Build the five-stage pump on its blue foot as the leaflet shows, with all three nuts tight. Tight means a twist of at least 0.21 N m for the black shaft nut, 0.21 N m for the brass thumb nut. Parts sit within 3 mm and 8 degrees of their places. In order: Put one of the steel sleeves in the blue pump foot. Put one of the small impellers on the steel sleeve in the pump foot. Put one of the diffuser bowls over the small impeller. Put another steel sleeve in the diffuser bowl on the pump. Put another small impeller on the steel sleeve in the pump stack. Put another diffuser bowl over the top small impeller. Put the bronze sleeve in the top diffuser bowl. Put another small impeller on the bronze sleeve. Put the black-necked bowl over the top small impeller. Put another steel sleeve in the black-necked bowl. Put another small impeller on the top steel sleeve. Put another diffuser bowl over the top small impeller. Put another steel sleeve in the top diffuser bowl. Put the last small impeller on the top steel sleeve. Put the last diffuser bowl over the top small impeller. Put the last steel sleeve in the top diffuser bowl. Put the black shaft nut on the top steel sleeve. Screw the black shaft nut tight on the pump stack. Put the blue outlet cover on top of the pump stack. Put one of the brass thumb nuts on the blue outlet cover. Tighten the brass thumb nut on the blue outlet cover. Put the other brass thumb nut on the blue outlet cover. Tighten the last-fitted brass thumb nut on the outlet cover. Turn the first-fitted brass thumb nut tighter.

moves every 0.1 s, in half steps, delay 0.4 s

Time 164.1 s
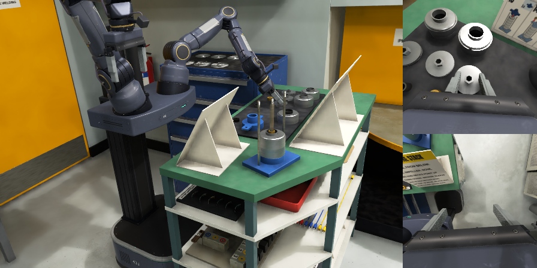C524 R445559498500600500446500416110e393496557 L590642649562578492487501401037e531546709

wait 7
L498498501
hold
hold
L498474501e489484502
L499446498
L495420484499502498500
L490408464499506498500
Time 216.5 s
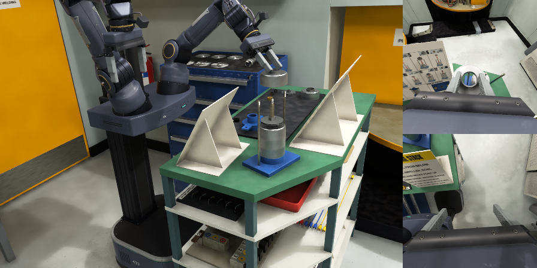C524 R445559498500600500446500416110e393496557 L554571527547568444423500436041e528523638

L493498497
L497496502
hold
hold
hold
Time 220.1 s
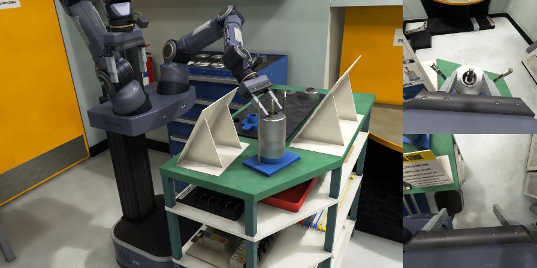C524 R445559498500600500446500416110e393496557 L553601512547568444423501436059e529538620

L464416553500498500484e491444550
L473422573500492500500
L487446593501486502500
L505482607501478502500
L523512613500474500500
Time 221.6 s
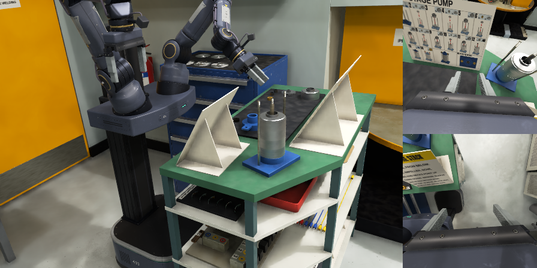C524 R445559498500600500446500416110e393496557 L557594574567568469459499409043e522512658

L528532614500470500500
L528532614502470499500
L526530611502472499500
L527530612500472500500
L526530614500470500500e500506535
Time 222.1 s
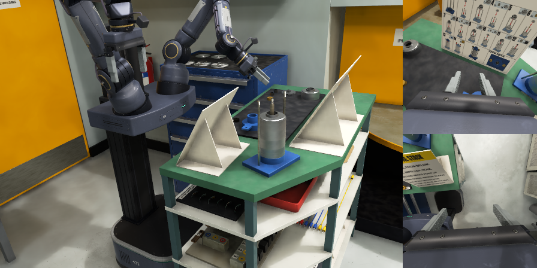C524 R445559498500600500446500416110e393496557 L565602603572568487483499401043e519510669

L526532614500470500500
L526532614500470500500
L526530611500472500500
L526530611502472499500
L526530614502472499500
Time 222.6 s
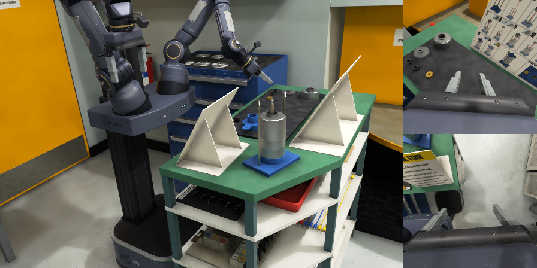C524 R445559498500600500446500416110e393496557 L573612635573568508512499401043e519511678

L525530612500472500500
L523532613500472500500e510520531
L524536607500474500500
L522538600500480500500
L519536587
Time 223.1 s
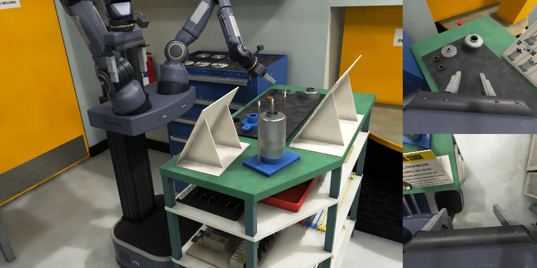C524 R445559498500600500446500416110e393496557 L580619661569568525534500406043e519513684

L514530564
L508520540
L503512524
L501504509
hold
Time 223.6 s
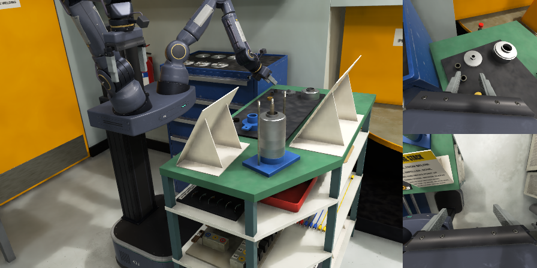C524 R445559498500600500446500416110e393496557 L586628684565568534547499412043e522519692

hold
hold
L498498501
hold
L497498499
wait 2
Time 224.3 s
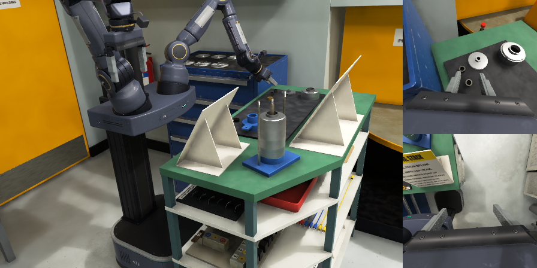C524 R445559498500600500446500416110e393496557 L586630687565568534547500412043e523520693

hold
L498522501
L498546501
L498556501501498502500
L501546502
L499528498
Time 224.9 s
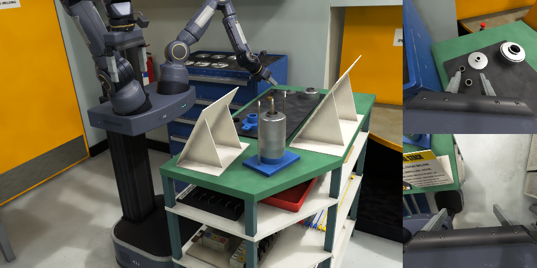C524 R445559498500600500446500416110e393496557 L586631687565568534547499412043e524522693

L497510502
hold
L498498501500500500460
L499498498500500500460
L499498498500500500460
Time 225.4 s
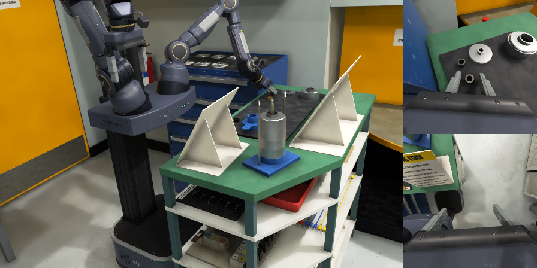C524 R445559498500600500446500416110e393496557 L586641687564568535547500412043e531530694

L498498501500500500462
hold
hold
hold
hold
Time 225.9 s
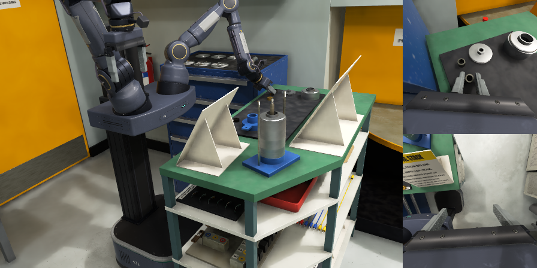C524 R445559498500600500446500416110e393496557 L586641687564569535547500412020e531530693

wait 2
L497472499
L498444497499502498500
L495418480499504498500e450438491
L492412456500508500500e446436484
L489422425500516500500
L485444403500522500500
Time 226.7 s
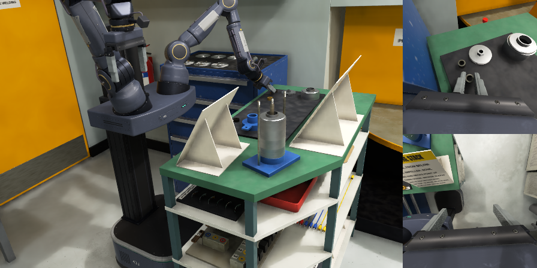C524 R445559498500600500446500416110e393496557 L587636687564568534547500412019e527525693

L482458391500524500500
L483462388500524500500
L483462388500526500500
L483464388500526500500
L481464389500524500500
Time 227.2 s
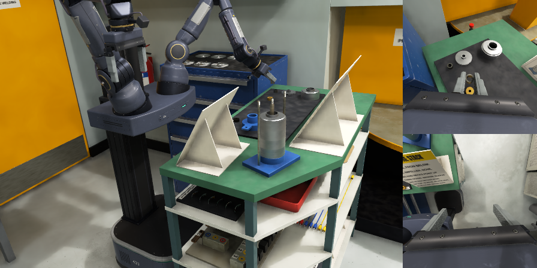C524 R445559498500600500446500416110e393496557 L584619667569568525534500406019e518513687

L482464391500524500500
L484464390500524500500e506498475
L483464388497524499500
L482464391497524499500
L480462388500526500500
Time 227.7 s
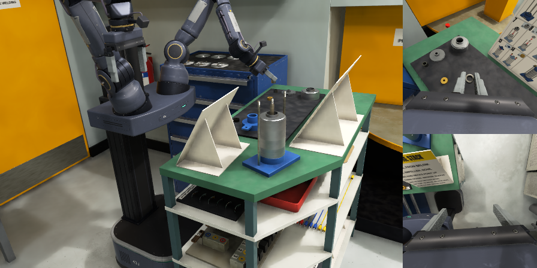C524 R445559498500600500446500416110e393496557 L579609635573568508510501400019e517510679

L481464389500524500500
L481464389500524500500
L480464388499524498500
L479464391499524498500e517512463
L481464389498526501500
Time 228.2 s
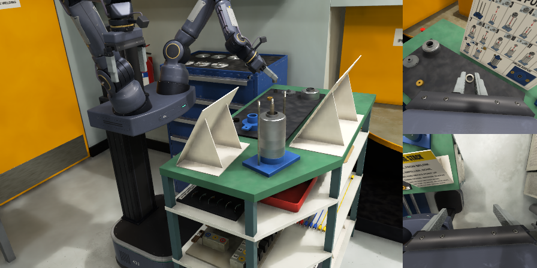C524 R445559498500600500446500416110e393496557 L575601609573569493491500400019e518510671

L482464391498526501500
L479462391499524498500
L477462387499524498500
L478462389500524500500
L479464391498526501500e515524448
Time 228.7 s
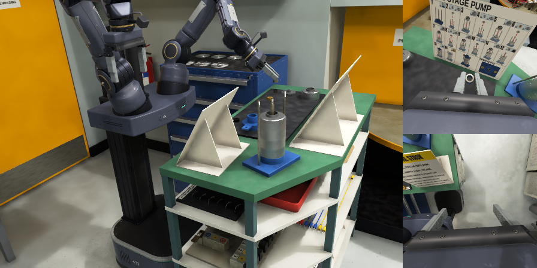C524 R445559498500600500446500416110e393496557 L570592580569569478469500405019e522512661

L478464389498526501500e516528446
L478468392499524498500e513528440
L473474392499522498500e506530433
L470484391497520499500e500534425
L468496391e492540415
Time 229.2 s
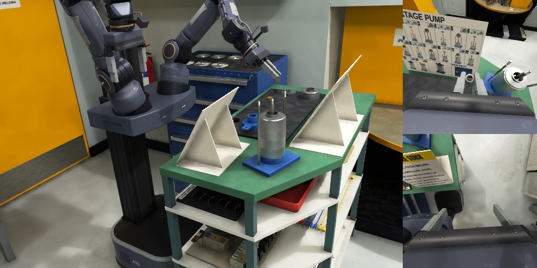C524 R445559498500600500446500416110e393496557 L564583551562569463449500414019e525517647

L467502398499504498500e484540409
L469508416
L475510438
L482508459
L490504480
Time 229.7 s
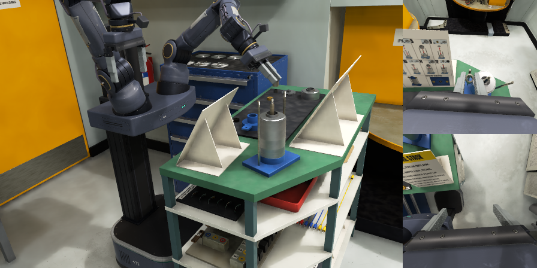C524 R445559498500600500446500416110e393496557 L557580522557569455438500421019e524527626

L496500493
hold
hold
hold
hold
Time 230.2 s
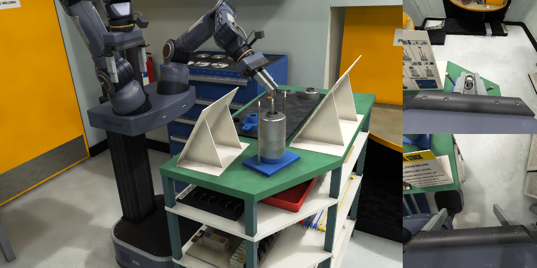C524 R445559498500600500446500416110e393496557 L553582512558568455438500421019e520531616

hold
L501498506
hold
hold
hold
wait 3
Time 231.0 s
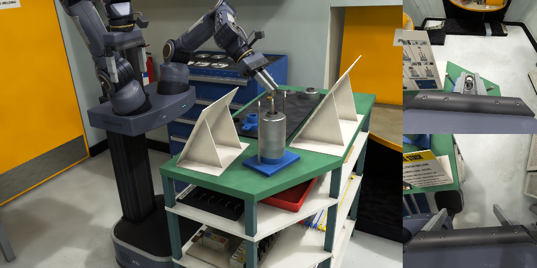C524 R445559498500600500446500416110e393496557 L553582512558568455438500421019e521531616

L498510504
L499526506
L499540506
L500546504
L499550503
L498554504e512526493
L498544504e511522495
L500528504498500501519
L499510503
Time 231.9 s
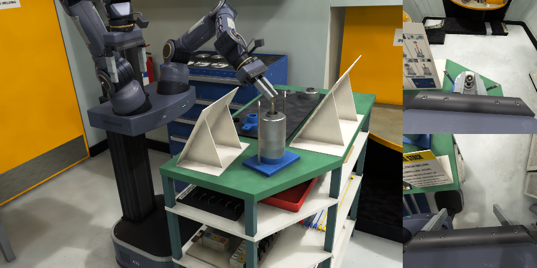C524 R445559498500600500446500416110e393496557 L553590512558568455438500421019e522533615

hold
L499498503
hold
hold
hold
